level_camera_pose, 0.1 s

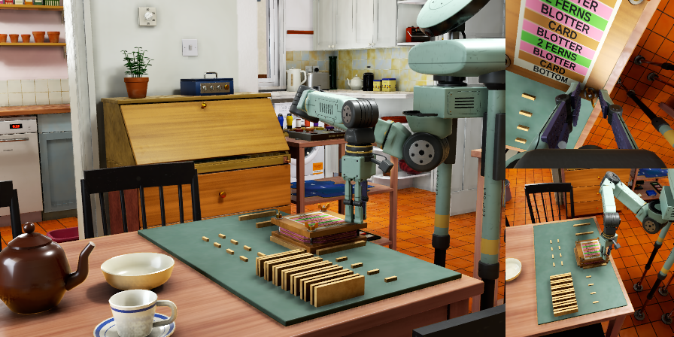R 253 362 1465, -1 100 0, 61 0 80, 30. Base. Camera 1199, 0 16 99, 100 2 0
R563591616499600500561500580030 B500500500

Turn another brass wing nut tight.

R564591616499600500561500580030
